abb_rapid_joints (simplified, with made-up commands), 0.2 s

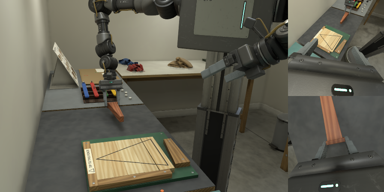R joints 39 94 -114 119 1 -9 -137, 198 -474 924, 27 29 -92, 74 -67 1, 53. L joints 75 41 -72 106 -57 25 -137, 478 80 1206, -18 -80 -58, -90 37 -22, 110. Torso joints 922. Base. Camera 1166 205 1361, -84 -43 -32, -47 88 4
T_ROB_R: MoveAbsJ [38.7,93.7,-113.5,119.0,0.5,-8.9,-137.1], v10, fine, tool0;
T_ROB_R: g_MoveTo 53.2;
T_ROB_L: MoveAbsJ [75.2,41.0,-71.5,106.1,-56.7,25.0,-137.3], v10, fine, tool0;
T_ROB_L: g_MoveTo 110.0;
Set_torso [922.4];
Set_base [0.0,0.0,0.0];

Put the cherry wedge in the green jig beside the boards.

T_ROB_R: MoveAbsJ [42.1,91.2,-108.1,122.6,-7.5,-14.8,-129.9], v300, fine, tool0;
T_ROB_R: g_MoveTo 43.4;
